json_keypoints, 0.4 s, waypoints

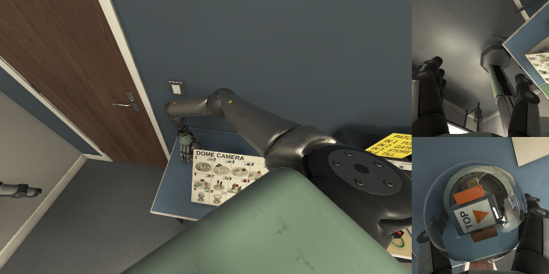R 570 -209 35, -21 -12 -97, -56 83 2, 112, tips 0 -67 146, 23 78 145, 0 63 146, -23 79 145. L 381 302 466, 0 0 -100, 0 -100 0, 126, tips 0 76 145, 23 -74 147, 0 -74 147, -23 -74 147. Base. Camera 119 -36 757, 53 -33 -78, -52 -86 0
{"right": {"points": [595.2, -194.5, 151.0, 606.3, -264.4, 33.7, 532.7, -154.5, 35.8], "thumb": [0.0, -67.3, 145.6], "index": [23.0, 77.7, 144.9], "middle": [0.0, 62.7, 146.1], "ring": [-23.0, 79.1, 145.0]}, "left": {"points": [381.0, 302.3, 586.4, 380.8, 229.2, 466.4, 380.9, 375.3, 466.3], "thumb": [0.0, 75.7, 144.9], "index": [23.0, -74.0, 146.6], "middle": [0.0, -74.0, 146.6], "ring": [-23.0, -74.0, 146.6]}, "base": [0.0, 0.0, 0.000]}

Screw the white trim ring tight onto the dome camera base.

{"right": {"points": [599.3, -230.9, 145.2, 562.9, -284.3, 28.3, 578.4, -168.0, 29.2], "thumb": [0.0, -43.9, 148.8], "index": [23.0, 77.7, 144.8], "middle": [0.0, 22.3, 145.8], "ring": [-23.0, 78.7, 145.1]}, "left": {"points": [381.5, 301.3, 586.4, 381.2, 228.2, 466.4, 381.3, 374.3, 466.4]}, "base": [-0.1, 0.1, -0.001]}
